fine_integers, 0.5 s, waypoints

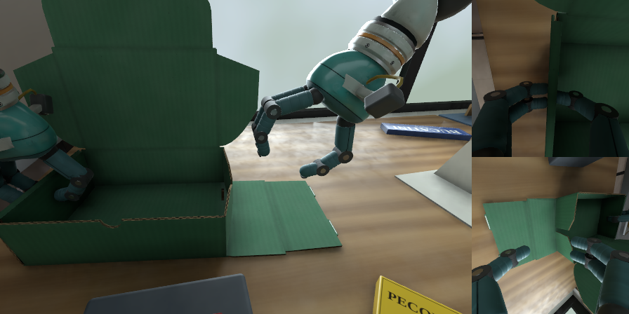R 446 -110 96, 4 55 -84, 6 83 55, 60, tips 0 -39 137, 12 38 139, -12 38 139. L 469 214 39, 16 -1 -99, -7 -100 0, 4, tips 0 12 128, 12 -10 130, -12 -10 130. Base. Head -7 29. Camera 198 -11 246, 86 -11 -49, -13 -99 0
44559,-10987,9644,1157,29852,8909,5974,0,-3908,13746,1152,3803,13869,-1151,3751,13873,46898,21431,3864,31245,-1086,2469,425,0,1179,12847,1152,-955,12982,-1151,-958,12976,0,0,0,-1255,5130

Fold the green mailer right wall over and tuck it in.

43871,-16443,4144,1169,29737,9303,6037,0,-3963,13717,1152,3810,13813,-1152,3774,13910,46973,22026,3864,29829,-861,2186,0,0,-27,12033,1151,125,12370,-1152,131,12369,52,-39,-3,-1257,5124
